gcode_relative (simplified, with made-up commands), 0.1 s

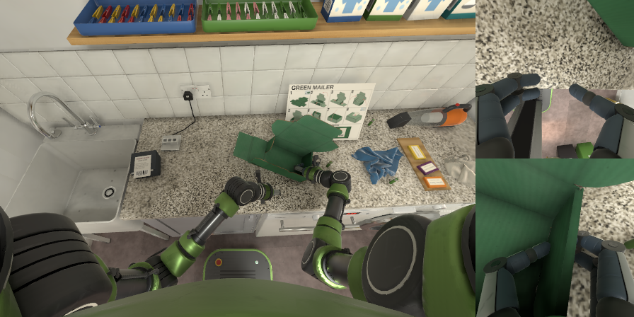R 569 -339 26, 75 1 -66, 3 -100 2, 6, tips 0 -13 129, 12 15 133, -12 5 128. L 379 -103 101, 26 -12 -96, 3 -99 14, 40, tips 0 29 129, 12 -28 131, -12 -28 131. Base. Head 0 60. Camera 98 0 895, 50 0 -87, 0 -100 0

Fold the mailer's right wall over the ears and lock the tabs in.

T1 G91 G1 X-0.5 Y-0.4 Z0.9 A-1.1 B-1.7 C0.6 S0.0
T2 G91 G1 X-0.3 Y0.1 Z0.2 A0.0 B0.0 C0.0 S40.4
